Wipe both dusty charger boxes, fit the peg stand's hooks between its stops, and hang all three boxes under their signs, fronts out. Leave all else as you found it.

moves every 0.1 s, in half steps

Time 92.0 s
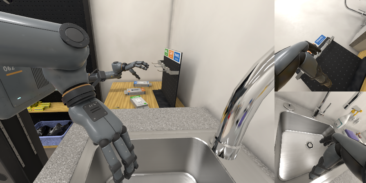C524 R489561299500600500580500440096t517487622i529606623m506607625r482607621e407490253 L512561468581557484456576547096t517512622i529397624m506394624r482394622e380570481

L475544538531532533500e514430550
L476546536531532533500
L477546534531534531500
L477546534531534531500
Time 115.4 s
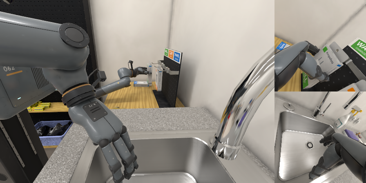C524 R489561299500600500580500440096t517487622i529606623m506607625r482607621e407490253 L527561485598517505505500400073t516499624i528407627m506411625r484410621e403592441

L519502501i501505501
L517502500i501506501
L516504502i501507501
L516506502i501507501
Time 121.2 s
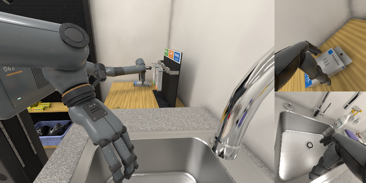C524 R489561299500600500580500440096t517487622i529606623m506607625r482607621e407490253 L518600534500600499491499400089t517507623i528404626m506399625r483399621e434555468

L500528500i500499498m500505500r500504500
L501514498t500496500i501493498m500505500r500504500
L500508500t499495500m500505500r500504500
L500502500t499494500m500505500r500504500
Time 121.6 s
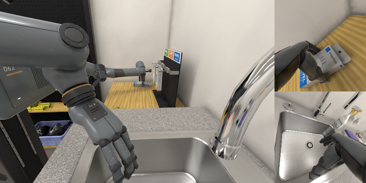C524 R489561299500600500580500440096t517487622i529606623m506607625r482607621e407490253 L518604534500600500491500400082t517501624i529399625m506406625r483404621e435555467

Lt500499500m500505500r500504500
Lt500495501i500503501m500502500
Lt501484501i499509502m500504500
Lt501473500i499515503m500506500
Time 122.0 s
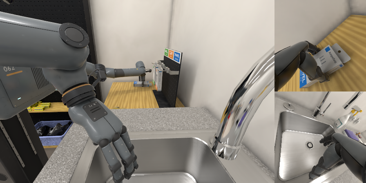C524 R489561299500600500580500440096t517487622i529606623m506607625r482607621e407490253 L518604534501600500491500400077t517497624i528402626m506407625r483407621e435556467

Lt501473498i499514502m500509499r500504500
Li499511501r500505500
Lm500510499
Li500508501r500506500
Li500507501m500509500
L500494500
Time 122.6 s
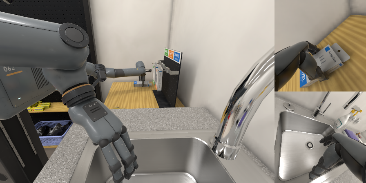C524 R489561299500600500580500440096t517487622i529606623m506607625r482607621e407490253 L518604534501600499491499400072t517495624i528406626m506407624r483407621e435556467

L500484500
L500464500
L498442499
L498432499
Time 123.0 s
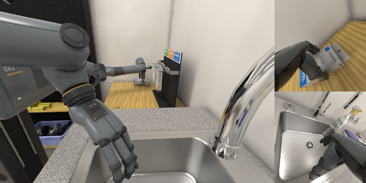C524 R489561299500600500580500440096t517487622i529606623m506607625r482607621e407490253 L518595534501600500491500400072t517495624i528406626m506407624r483407621e434555468

L498438499
L500456500
hold
L500496500
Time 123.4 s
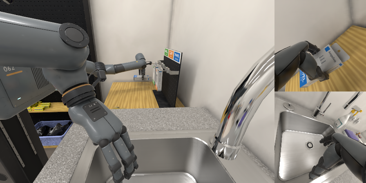C524 R489561299500600500580500440096t517487622i529606623m506607625r482607621e407490253 L517588534501600500491500400072t517495624i528406626m506407624r483407621e434553469

hold
hold
L493484502508504507500
L484466503515510516500
L475446504524516526500
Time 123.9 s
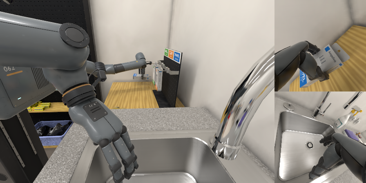C524 R489561299500600500580500440096t517487622i529606623m506607625r482607621e407490253 L516585535495600505487505401072t517495624i528406626m506407624r483407621e433553470

L468432505531520533500e474496524
L462426505535524537500
L462424505537526537500
L462426505537524537500
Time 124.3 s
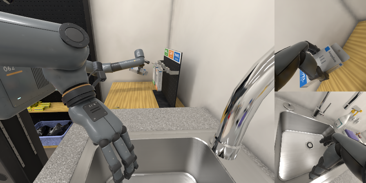C524 R489561299500600500580500440096t517487622i529606623m506607625r482607621e407490253 L507569537474591533467524409072t517495624i528406626m506407625r483407621e426552477

L461424507537524539500t500475498i500507501
L459424506537524539500
L460424504537524539500
L462432499534522540500
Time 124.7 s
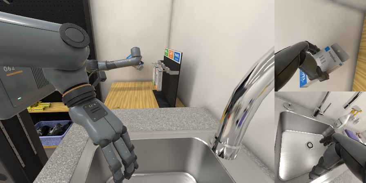C524 R489561299499600500580500440096t517487622i529606623m506607625r482607621e407490253 L498552540460567562443535425072t517495624i528406626m506407625r483407621e417549484

L467440490533518542500e456468533
L475448480532514546500
L481456472529512549500
L485464467529508549500t499475498i501507501
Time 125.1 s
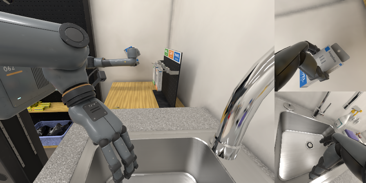C524 R489561299500600500580500440096t517487622i529606623m506607625r482607621e407490253 L492539537451535580424528441072t517495624i528406626m506407625r483407621e409543490

L483466464529508549500i501507501
L484466462529508549500i501507501
L484466462529506549500i501507501r500506501
L483466464528506551500i501507501
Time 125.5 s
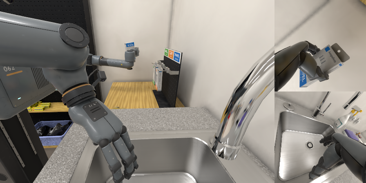C524 R489561299500600500580500440096t517487622i529606623m506607625r482607621e407490253 L489531529450498587414509451072t516495624i528406626m506407625r483407621e405537493

L483466464528506551500i501507501
L484472462528506551500i501507501r500506500
L489482460526504550500t501476498i501507501r500505500
L495492456525500552500i501507501
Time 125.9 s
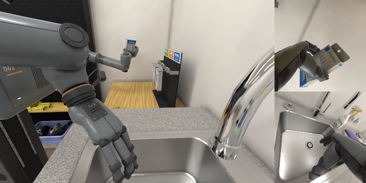C524 R489561299500600500580500440096t517487622i529606623m506607625r482607621e407490253 L486524521462463585412485454072t516495624i528406626m506407625r483407621e401529495

L502502454525498552500i501507501r500506500
L505508453523498553500i501507501
L505510453523498553500i501507501e509492499
L503510452524496551500i501507501e507494498
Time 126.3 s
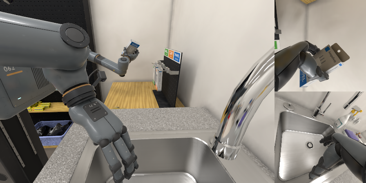C524 R489561299500600500580500440096t517487622i529606623m506607625r482607621e407490253 L488524510482436575424460449072t516495624i528406626m506407625r483407621e401527495

L504508450524496551500i501507501e507498498
L506512449523498553500i501507501e509496499
L509514448523498553500i501507501e507500498
L513518447524498551500i501507501
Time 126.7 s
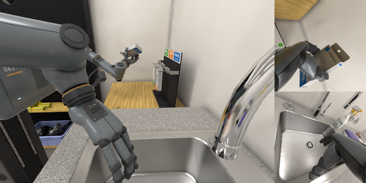C524 R489561299500600500580500440096t517487622i529606623m506607625r482607621e407490253 L490526499509422562444444439072t516495624i528406626m506407625r483407621e403526495

L517526442525498554500i501507501
L522532440525498554500i501507501
L526534437523498553500i501507501r500506501
L528536436523498553500i501507501r500506501
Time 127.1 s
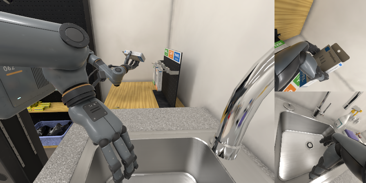C524 R489561299500600500580500440096t517487622i529606623m506607625r482607621e407490253 L496533485540423549469438428072t516495624i528406626m506407625r483407621e407531493

L528536436523498553500i501507501r500506501
L526536435524500551500i501507501
L528536431525500552500i501507501r500505500
L529536428528502551500i501507501r500505500
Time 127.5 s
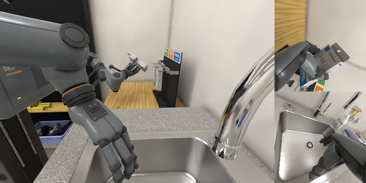C524 R489561299500600500580500440096t517487622i529606623m506607625r482607621e407490253 L503541470568437536493445417072t516495624i528406626m506407625r483407621e413537490

L529538423528506551500i501507501r500505500
L528540419531508550500t501476498i501507501r500506500
L528540414533510549500i501507501r500506500
L528540412532512546500i501507501r500506501e543512471
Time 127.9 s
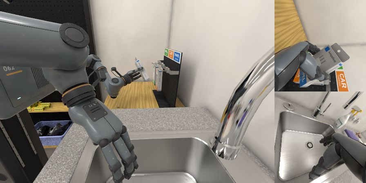C524 R489561299500600500580500440096t517487622i529606623m506607625r482607621e407490253 L510551452589460520506466406072t516495624i528406626m506407625r483407621e421542485

L530540413532512546500i501507501r500506501
L531538416532510546500i501507501r500506501
L534534421529510543500i501507501r500505500
L539526440522508534500i501507501r500505500
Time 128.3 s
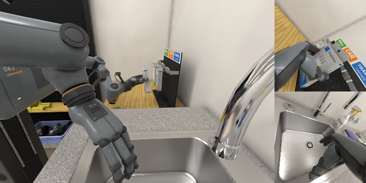C524 R489561299500600500580500440096t517487622i529606623m506607625r482607621e407490253 L517560433599489507506491401072t516495624i528406626m506407625r483407621e431544477

L543518458517506523500i501507501r500505500
L537510480508504514500i501507501r500505500
L530502494502502505500t502476498i501507501r500506500
L517498500i501507501r500506500
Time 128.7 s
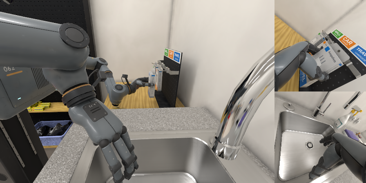C524 R489561299500600500580500440096t517487622i529606623m506607625r482607621e407490253 L525563427600500504504499400072t516495624i528406626m506407625r483407621e436545472

Li501507501r500506501
Li501507501r500506501
Lt501476498i501507501r500506501
Li501507501r500505500
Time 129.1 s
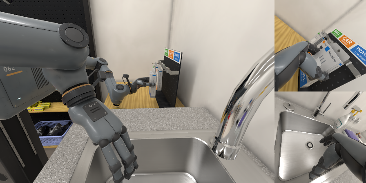C524 R489561299500600500580500440096t517487622i529606623m506607625r482607621e407490253 L526563427600500504504499400072t517495624i528406626m506407625r483407622e436545472

L506498500i501507501r500505500
L513496500501500498500i501507501r500505500
L517496500503500497500i501507501r500505500
L520496499503500497500i501507501r500505500
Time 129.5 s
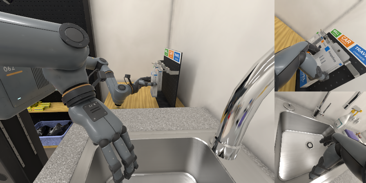C524 R489561299500600500580500440096t517487622i529606623m506607625r482607621e407490253 L529562427600498504504501400072t517495624i528406626m506407625r483407621e437545471

L518496498t500476498i501507501r500505500
L517498500i501507501r500506500
L515504501i501507501r500506501
L516506502i501507501r500506501
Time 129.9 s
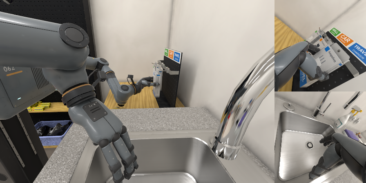C524 R489561299500600500580500440096t517487622i529606623m506607625r482607621e407490253 L533562427600498504504501400072t517495624i528406626m506407625r483407621e438545469

L516508502i501507501r500506501
L521508501i501507501r500505500
L525506501i501507501r500505500
L527502502i501507501r499505500
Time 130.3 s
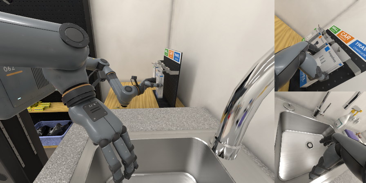C524 R489561299500600500580500440096t517487622i529606623m506607625r482607621e407490253 L538564427600498504504501400072t517495624i528406626m506407625r483407621e440546467

L523502502i501507501r500505500
L517502500i501507501r500506500
Li502507501r500506500
Li502507501r500506501
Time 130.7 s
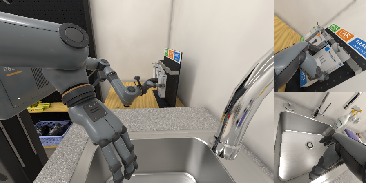C524 R489561299500600500580500440096t517487622i529606623m506607625r482607621e407490253 L541564427600498504504501400072t517495624i528406626m506407625r483407621e441546465

Li502507501r500506501
Li502507501r500506501
Lt501482499i501505501m499508500r500504500
L502500501t500494500i500502500m500503500r500501500
Lt500501500i500499500m500499500r500499500
Lt500501500i500499500r500499500
L498500499t500501500i500498500m500498500r500498500
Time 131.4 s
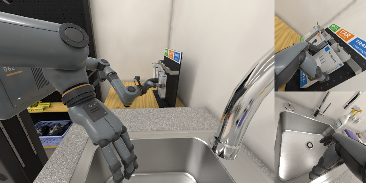C524 R489561299500600500580500440096t517487622i529606623m506607625r482607621e407490253 L541564427600498504504501400076t517498624i528404626m506405625r483405621e441546465

Lt500501500i500498500m500497500r500497500
L496498500t500506500i501495499m500494500r499494500
L489498500t500513499i501493498m500492500r499492500
L483500500t500511499i501493498
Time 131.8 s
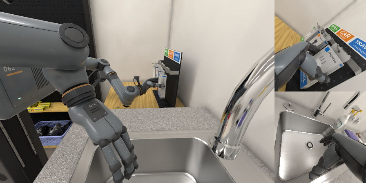C524 R489561299500600500580500440096t517487622i529606623m506607625r482607621e407490253 L540564427600498504504501400089t517505624i529398625m506399625r483399622e441546466

L468500499
L450500496t500501500
L433500496
L422500497i500502501
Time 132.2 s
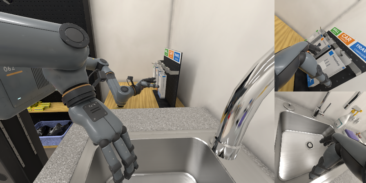C524 R489561299500600500580500440096t517487622i529606623m506607625r482607621e407490253 L530564427600498503503501400096t517511623i529394623m506396625r482396621e437546470

L419500495i500503501
L423500495503500499500
L439500497
L456502499
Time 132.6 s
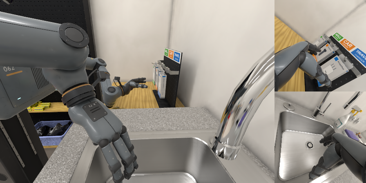C524 R489561299500600500580500440096t517487622i529606623m506607625r482607621e407490253 L514564426600498503503502400096t517510623i529397624m506396625r482396621e432546475

L477500498
hold
hold
hold
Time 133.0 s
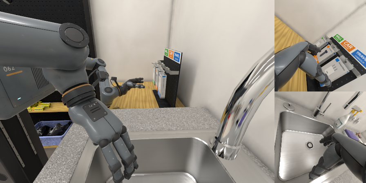C524 R489561299500600500580500440096t517487622i529606623m506607625r482607621e407490253 L511564426600498503503502400096t517510623i529397624m506396625r482396621e431547476

hold
hold
hold
hold
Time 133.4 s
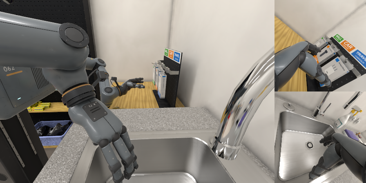C524 R489561299500600500580500440096t517487622i529606623m506607625r482607621e407490253 L511564426600497503503502400096t517510623i529397624m506396625r482396621e431547476

hold
